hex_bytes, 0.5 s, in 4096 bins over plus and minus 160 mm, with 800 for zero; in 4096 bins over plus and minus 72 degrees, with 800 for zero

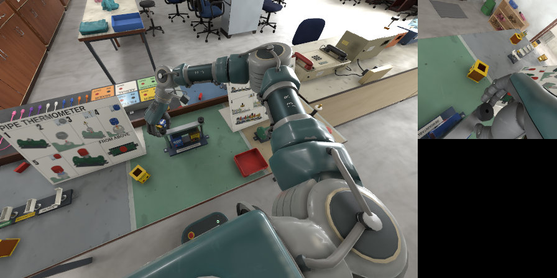R -199 489 356, 1 100 0, -69 1 -73, 35, tips 15 22 124, 24 72 125, 6 72 125, -10 40 66, -22 39 59. Base. Head -24 57. Camera 656, 0 84 54, 100 0 0

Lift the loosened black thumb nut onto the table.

7FC8067F37F1806A3BA23800800800800800800800800800800800800800800800800800800800800
